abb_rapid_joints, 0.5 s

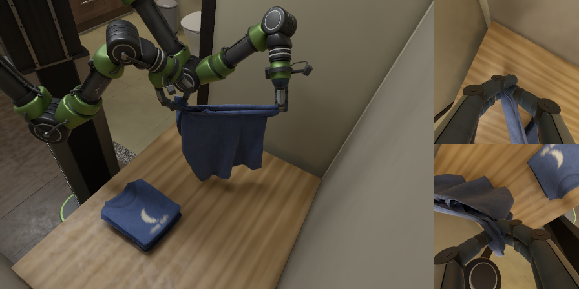R joints -48 18 126 16 -94 167, 387 171 382, 9 19 -98, -34 -91 -21, 1, tips 0 -22 143, 12 -6 143, -12 -2 145. L joints 30 28 111 44 -109 117, 585 423 380, 26 12 -96, 59 -81 6, 0, tips 0 3 144, 12 6 143, -12 -6 147. Torso joints 733. Base. Camera 895 -209 903, -45 52 -73, 68 72 9
T_ROB_R: MoveAbsJ [-47.5,18.2,126.1,16.4,-93.7,166.7], vmax, fine, tool0;
T_ROB_R: g_MoveTo 0.9;
T_ROB_R: Set_thumb [0.0,-21.9,142.8];
T_ROB_R: Set_index [11.5,-5.8,143.2];
T_ROB_R: Set_middle [-11.5,-2.0,144.5];
T_ROB_L: MoveAbsJ [30.1,27.6,110.7,44.4,-108.9,116.8], vmax, fine, tool0;
T_ROB_L: g_MoveTo 0.0;
T_ROB_L: Set_thumb [0.0,3.0,143.6];
T_ROB_L: Set_index [11.5,6.0,143.4];
T_ROB_L: Set_middle [-11.5,-5.9,147.4];
Set_torso [732.8];
Set_base [0.0,0.0,0.0];

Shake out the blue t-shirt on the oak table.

T_ROB_R: MoveAbsJ [-52.1,19.2,120.0,18.2,-88.9,166.0], vmax, fine, tool0;
T_ROB_R: g_MoveTo 0.0;
T_ROB_R: Set_thumb [0.0,7.1,128.9];
T_ROB_R: Set_index [11.5,-23.8,131.1];
T_ROB_R: Set_middle [-11.5,-24.2,130.2];
T_ROB_L: MoveAbsJ [31.4,24.4,110.8,38.0,-108.2,113.5], vmax, fine, tool0;
T_ROB_L: Set_thumb [0.0,-27.2,121.8];
T_ROB_L: Set_index [11.5,25.5,129.7];
T_ROB_L: Set_middle [-11.5,24.4,129.7];
